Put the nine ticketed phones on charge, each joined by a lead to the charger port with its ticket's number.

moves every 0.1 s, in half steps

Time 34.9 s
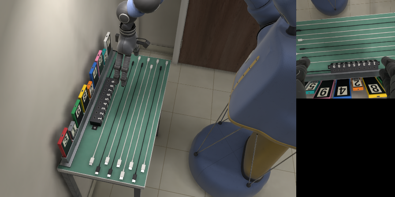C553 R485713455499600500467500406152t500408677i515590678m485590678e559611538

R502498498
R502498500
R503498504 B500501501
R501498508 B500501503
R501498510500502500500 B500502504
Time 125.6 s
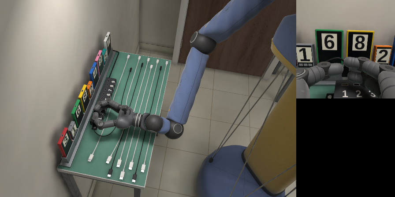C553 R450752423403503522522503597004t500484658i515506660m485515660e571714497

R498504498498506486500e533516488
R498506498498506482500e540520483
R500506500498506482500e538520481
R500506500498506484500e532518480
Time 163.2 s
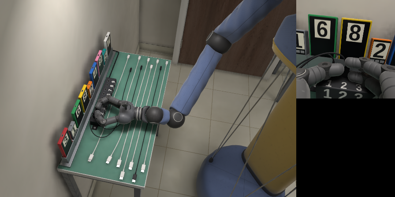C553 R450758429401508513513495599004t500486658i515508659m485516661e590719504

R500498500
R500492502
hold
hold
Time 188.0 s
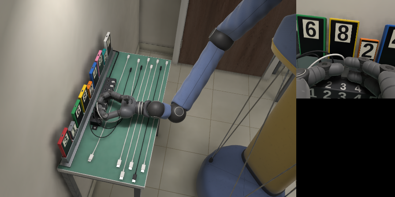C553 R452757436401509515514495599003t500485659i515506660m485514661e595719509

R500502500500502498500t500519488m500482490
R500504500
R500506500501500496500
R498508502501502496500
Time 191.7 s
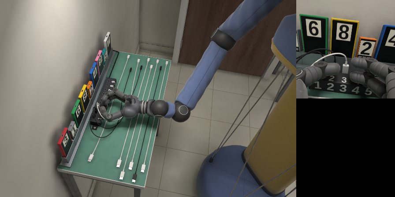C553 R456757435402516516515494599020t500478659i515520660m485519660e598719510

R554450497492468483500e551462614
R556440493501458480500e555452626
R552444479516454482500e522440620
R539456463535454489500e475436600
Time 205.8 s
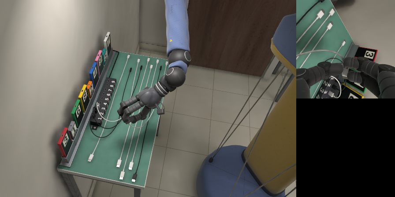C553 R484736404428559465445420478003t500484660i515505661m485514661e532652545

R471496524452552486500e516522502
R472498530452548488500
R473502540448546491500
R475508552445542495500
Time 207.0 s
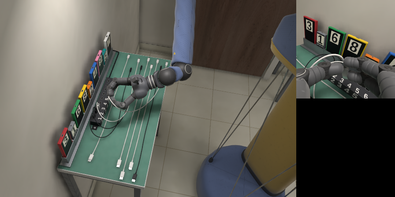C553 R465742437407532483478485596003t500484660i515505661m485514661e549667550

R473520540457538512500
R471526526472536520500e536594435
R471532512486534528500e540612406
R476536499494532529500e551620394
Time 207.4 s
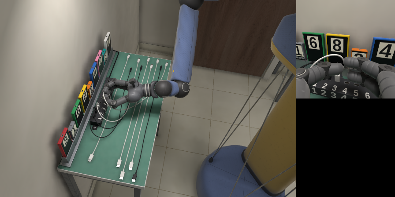C553 R459746442402518499499502600003t500484660i515505661m485514661e556684539

R481530496497528527500e570614400
R486526500501522522500e576598415
R494516501502516514500e557566440
R496510499501510508500e533540461
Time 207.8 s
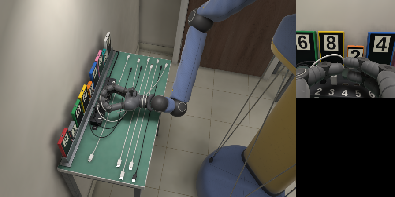C553 R455752443401503515515504599003t500484660i515505661m485514661e569703522

hold
hold
hold
hold
hold
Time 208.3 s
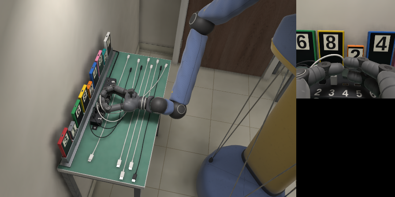C553 R455752443401502516516504599003t500484660i515505661m485514661e570705520

R502498500499492494500e512490527
R500500502498486488500e521480554
R501500508498482484500e525474569
R501500506498480484500e522468572
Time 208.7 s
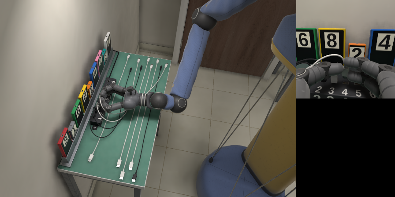C553 R454753443401509509509504599003t500484660i515505661m485514661e574702528

R499500504498478482500
R498500502498478482500
R496498503498480484500
R500500502498480484500
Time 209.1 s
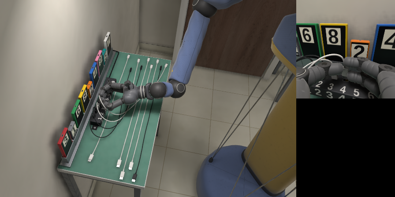C553 R454754444402520495496505600003t500484660i515505661m485514661e574693541

R501498504498482486500
R501498504498486488500
R502498502499490492500
R502498500499494494500
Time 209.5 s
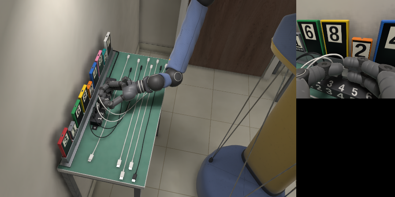C553 R453755444405528485487507599003t500484660i515505661m485514661e571685550

R502498500499496496500
hold
hold
R500498500
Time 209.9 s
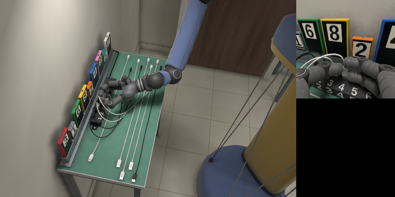C553 R453755444406530484486508599003t500484660i515505661m485514661e570683551

R498502500
R498502498
R500502498
R502502500
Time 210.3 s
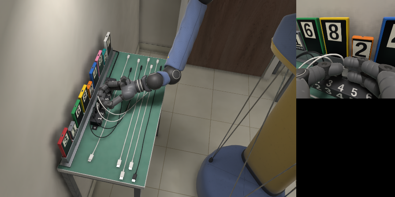C553 R453756444406530484485508599003t500484660i515505661m485514661e570683550

R504502499
hold
hold
R504504499502500502500
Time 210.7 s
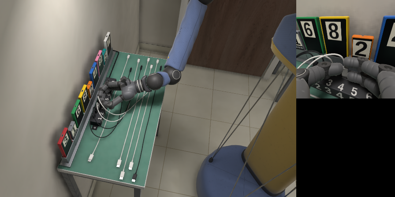C553 R453756444406530484485508599003t500484660i515505661m485514660e570684550

R504508497506500501500t500510495i500493496m500493497
R504510497508500501500t500510494m500492497
R502510500508500501500
R502512500508500503500i500493496
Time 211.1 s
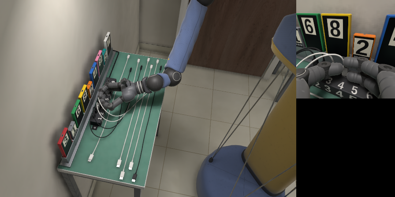C553 R453758444406529485485504599003t500484660i515504660m485513660e571685549

R502512500506502503500
R502514500508502501500
R502516500508500501500
hold
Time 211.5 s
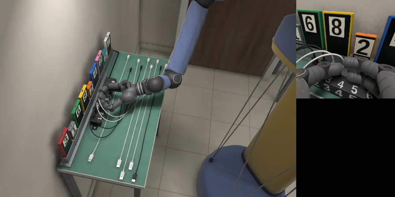C553 R453758444405528487486499599003t500483660i515504660m485513660e571687547

hold
hold
R502510500
R502504500
R502498500
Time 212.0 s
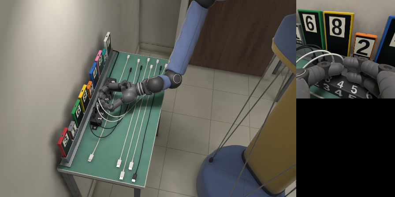C553 R453758444405528486485499599003t500483660i515504660m485513660e571687547

R500494500
R500492500
hold
hold
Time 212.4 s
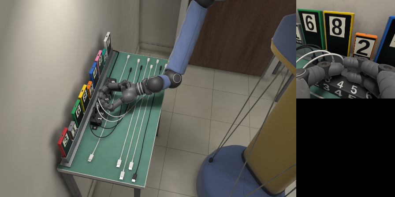C553 R453758444405529487485498599003t500483660i515504661m485513660e571686548

R502498500e494498499
R504504497e496500497
R504502497e498500498
R504498497t500511494e498498500
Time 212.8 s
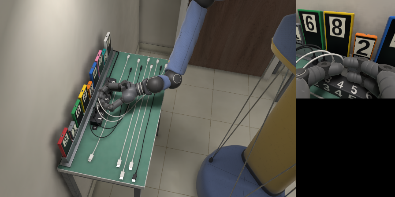C553 R453758444405528487486498599003t500483660i515504661m485513660e570686547

Rt500508495i500498497m500496497
Rt500501497i500508499m500502499
Rt500496498i500514499m500506499
R504496499t500495499i500514500m500506500
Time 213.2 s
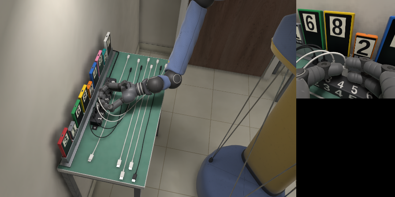C553 R453758443405529487486498599008t500483658i515511659m485515659e570686547

hold
Ri500504500
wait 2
Ri500499500
Rt500501500
hold
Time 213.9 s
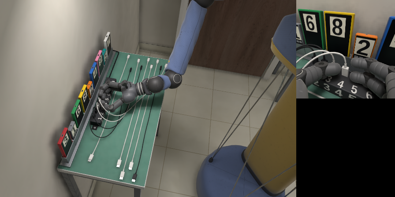C553 R453758444405529487485498599018t500479659i515519660m485520660e570686547

hold
R512494498
R522492495
R526490495
R531484494
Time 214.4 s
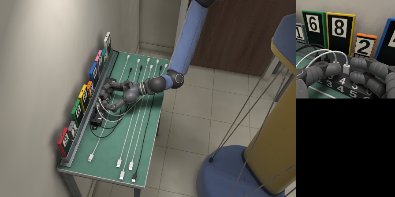C553 R456757443405529487485498599017t500480659i515519660m485520660e571686548

R551460491498504500500
R568436483500504500500e516498512
R562436468516494500500e500490512
R544450450536480499500e483482508
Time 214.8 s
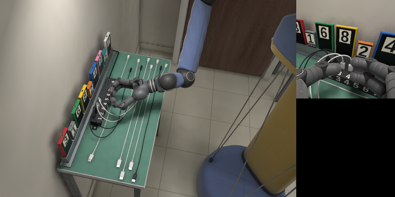C553 R468747439406530487485494599017t500480659i515519660m485520660e574686550

R524466436551468501500e466476504
R515472429559462500500e456468504
R511478428561458500500e450464505
R510474426563456500500e448460501
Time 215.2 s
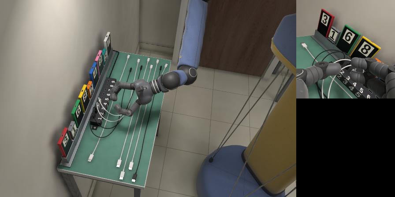C553 R471742426410538478462458582017t500480659i515519660m485520660e566681550

R512474426563456500500e443462497
R514474425563458500500e442464491
R513476428563458500500
R513474428563456500500
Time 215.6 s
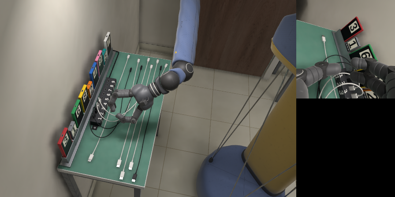C553 R473738410418549471443429542017t500480659i515519660m485520660e555676547

R516482437561454502500
R521488447556452509500e451462492
R527494458552448513500
R530498464550446516500
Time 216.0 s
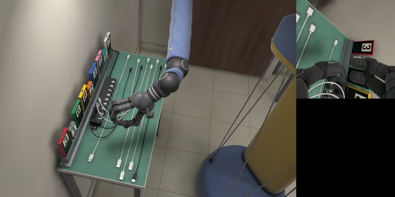C553 R477736399425558468442419489017t500480659i515519660m485520660e545671543

R530498466550446516500
R532500466548446516500
R530498464548444516500
R530500464548446516500e462466489
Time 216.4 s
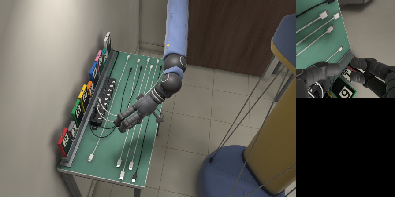C553 R483737392432562461466426442017t500480659i515519660m485520660e539665542

R530498464548446516500e457466481
R530500466550446516500
R528500466551446518500
R528498466549446518500
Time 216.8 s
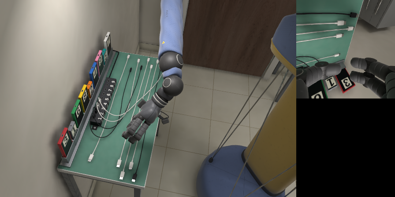C553 R488737385439568460502451413017t500480659i515519660m485520660e530660536

R526498470545446522500
R523498475544446527500e466476470
R523500475544448528500e464476468
R523498473544448530500e463476467
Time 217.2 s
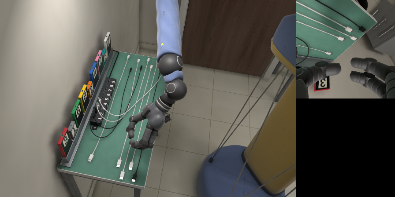C553 R492737380441571460538480410017t500480659i515519660m485520660e523656529

R523500475544446530500e465476466
R521500477542448531500e465472466
R523500475542448529500
R523498475544448528500
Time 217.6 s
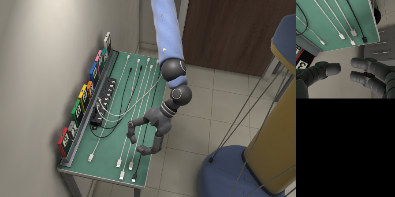C553 R497738374441570460572523435017t500480659i515519660m485520660e515651521

R521500475544448528500
R521502473542452525500
R513508478529470508500
R502510484517488492500
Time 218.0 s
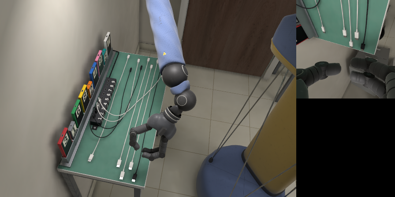C553 R500739369443573461582548470017t500480659i515519660m485520660e510648512

R497512490512498482500e498518466
R497512492514502482500e486508453
R496512488514502482500e479498444
R494518483515502478500e471484429
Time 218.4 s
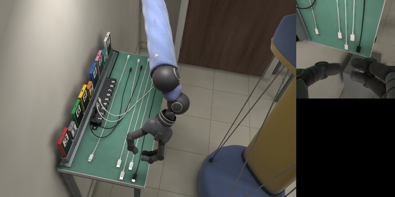C553 R499742367452581467588541475017t500480659i515519660m485520660e508651504

R491528475524502467500e458472397
R486534468531502458500e453460369
R485538464536502453500e462468362
R487536465534502453500e468464365
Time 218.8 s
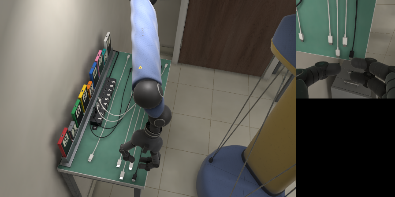C553 R496750362476596483596521480017t500480659i515519660m485520660e499645481

R492530471529502460500e474458378
R493520477522500471500e479456402
R496512484514500480500e487466431
R499504492509500489500e495482458
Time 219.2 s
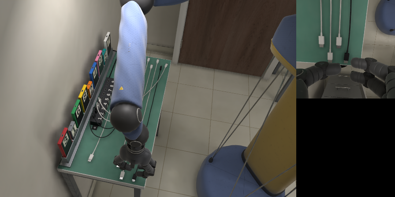C553 R495756358498600498598502481017t500480659i515519660m485520660e495637461

Re499496480
R502498498
hold
hold
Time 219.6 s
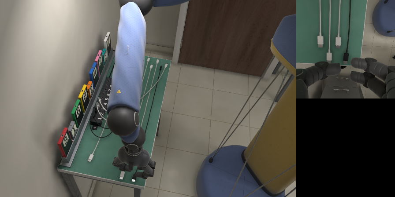C553 R495757358500600500598500481017t500480659i515519660m485520660e495636459

hold
R502506502500502500500e498494500
R505518505500504502500e497492496
R505530509500504502500e497492494
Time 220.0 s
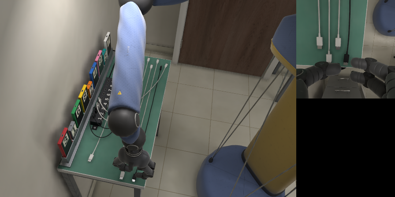C553 R495759358500600500598500480017t500480659i515519660m485520660e494635458

R508538513500506502500e502506500
R508542515500506502500e507520505
R510544513500506502500e509526507
R507536509
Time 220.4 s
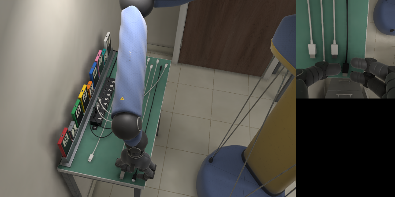C553 R496769361499600501597501476017t500480659i515519660m485520660e495638458

R504526501
R502520498
R502516500
R502508500
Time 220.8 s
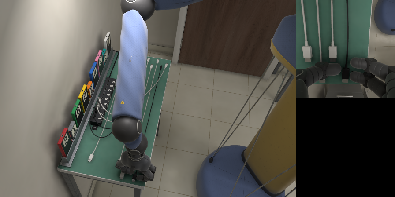C553 R496773361498600501597502476017t500480658i515519660m485520660e496640458

hold
Rt500499500
hold
Rt500503501i500497501m500496501
Rt500504501i500496501
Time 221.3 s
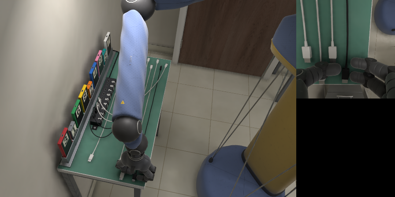C553 R496773361499600501597502476016t500480658i515518660m485519660e496641458

Rt500505500i500496500m500496500
Rt500504500i500495500m500495500
Rt500499500i500495500m500500501
Ri500495500m500501500
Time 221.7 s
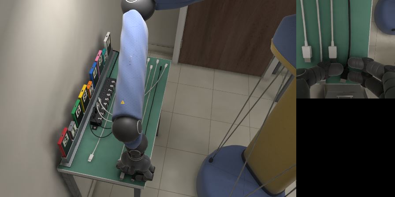C553 R496773361499600500597501476008t500484659i515513660m485515660e496641458

Rt500498500i500495500
Ri500495500
Ri500495500
Ri500495500
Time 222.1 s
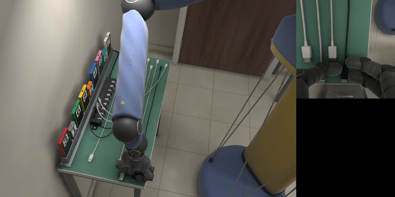C553 R496773361499600501597501476008t500482658i515508660m485516660e496641458

Ri500495500
Rt500502500i500499500m500499500
Rt500504498i500499498m500497499
Rt500506498i500497498m500496499
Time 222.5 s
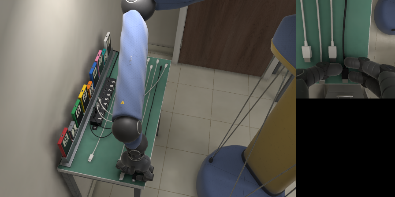C553 R496773361499600501597501476007t500482658i515506660m485516660e496641458

Rt500506497i500496498m500495498
hold
R502498500
R502492500t500505498
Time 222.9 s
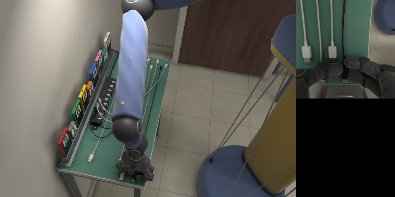C553 R496773361499600501597501476005t500483658i515506660m485516659e496641458

R502482500
R502476500t500504499i500497499m500497499
R504474499t500502499i500498499
R504472499m500497499
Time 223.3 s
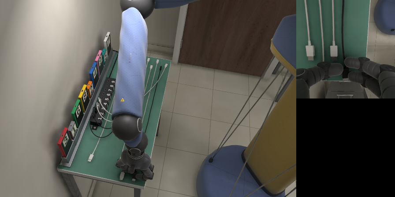C553 R496769361499600500597502476005t500484658i515507660m485516660e496639459

R502468500t500503499
R502474500
R502484500
R502492500
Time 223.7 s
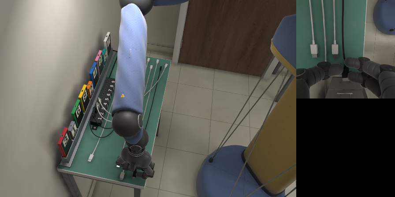C553 R496765361499600500597502476005t500484659i515507660m485516660e495637460

hold
hold
R503478504
R505458507499500504500
